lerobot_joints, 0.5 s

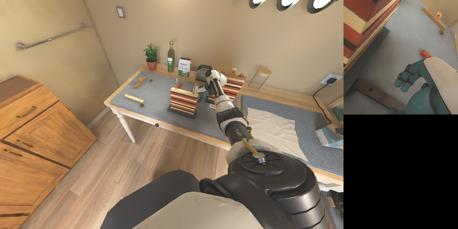R joints 42 40 52 63 -81 -63, 537 -503 72, 1 0 -100, 77 64 1, 34, tips 14 22 124, 24 72 126, 7 71 125, -10 41 66, -21 39 60. Torso joints 340. Base. Head -29 49. Camera 80 -43 666, 55 -31 -78, -48 -88 2
{"j1.pos": 42.3, "j2.pos": 39.8, "j3.pos": 51.9, "j4.pos": 62.7, "j5.pos": -80.6, "j6.pos": -63.5, "grip.pos": 36, "thumb_x.pos": 14.4, "thumb_y.pos": 22.2, "thumb_z.pos": 124.2, "index_x.pos": 23.5, "index_y.pos": 71.8, "index_z.pos": 125.6, "middle_x.pos": 6.7, "middle_y.pos": 71.5, "middle_z.pos": 124.9, "ring_x.pos": -9.8, "ring_y.pos": 40.7, "ring_z.pos": 66.4, "little_x.pos": -21.1, "little_y.pos": 38.7, "little_z.pos": 60.0, "t1.pos": 340.5, "forward.pos": 0.0, "left.pos": 0.0, "turn_left.pos": 0.0, "pan.pos": -28.5, "tilt.pos": 48.7}

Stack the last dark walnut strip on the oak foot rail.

{"j1.pos": 44.1, "j2.pos": 37.5, "j3.pos": 44.4, "j4.pos": 61.2, "j5.pos": -77.1, "j6.pos": -68.7, "grip.pos": 29, "thumb_x.pos": 15.4, "thumb_y.pos": 27.2, "thumb_z.pos": 124.2, "index_x.pos": 23.5, "index_y.pos": 65.8, "index_z.pos": 125.6, "middle_x.pos": 6.7, "middle_y.pos": 66.5, "middle_z.pos": 124.9, "ring_x.pos": -9.8, "ring_y.pos": 40.8, "ring_z.pos": 66.4, "little_x.pos": -20.8, "little_y.pos": 38.6, "little_z.pos": 60.0, "t1.pos": 340.5, "forward.pos": 0.1, "left.pos": 0.0, "turn_left.pos": 0.0, "pan.pos": -28.5, "tilt.pos": 48.7}
